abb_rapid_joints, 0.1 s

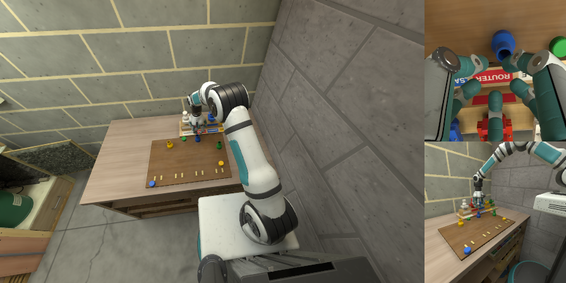R joints -18 50 80 0 50 -12, 661 196 124, 0 0 -100, 86 51 0, 36, tips 0 -26 146, 24 -7 147, 15 21 147, -15 21 147, -24 -8 146. Torso joints 760. Base. Head -7 54. Camera 16 180 876, 58 -7 -81, -12 -99 0
MoveAbsJ [-18.0,49.7,80.1,-0.1,50.3,-12.4], vmax, fine, tool0;
g_MoveTo 35.8;
Set_thumb [0.0,-26.0,146.4];
Set_index [23.9,-7.2,146.7];
Set_middle [15.3,20.9,146.8];
Set_ring [-15.0,21.0,146.9];
Set_little [-24.4,-7.8,146.2];
Set_torso [760.0];
Set_base [0.0,0.0,0.0];
Set_head [-6.9,54.3];

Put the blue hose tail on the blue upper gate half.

MoveAbsJ [-19.0,50.5,80.2,0.2,49.4,-11.6], vmax, fine, tool0;
g_MoveTo 35.6;
Set_thumb [0.0,-25.3,146.7];
Set_index [24.2,-7.4,146.8];
Set_middle [15.3,21.0,146.9];
Set_ring [-14.9,21.0,146.9];
Set_little [-24.6,-7.7,146.2];
